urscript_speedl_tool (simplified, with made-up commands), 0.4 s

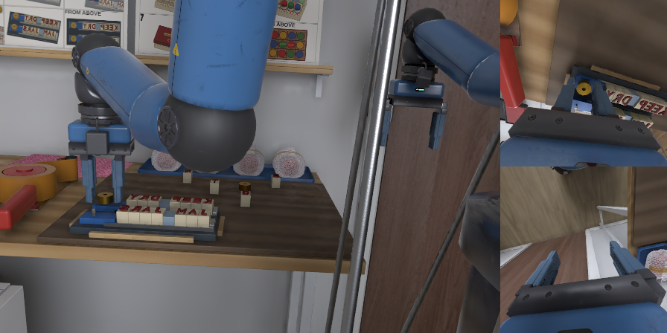R 335 152 853, 0 100 0, -100 0 6, 94. L -233 239 677, 0 100 1, 99 0 13, 35. Base. Camera 288, 1 25 97, 100 -6 0

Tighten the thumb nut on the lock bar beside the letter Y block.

right: speedl(in_tool([0.000, 0.000, 0.000, 0.00, 0.00, 0.00]), a=5)
right: rq_move(0)
left: speedl(in_tool([0.000, 0.000, -0.001, 0.00, 0.00, -0.57]), a=5)
left: rq_move(221)
set_base([0.000, 0.000, 0.000])
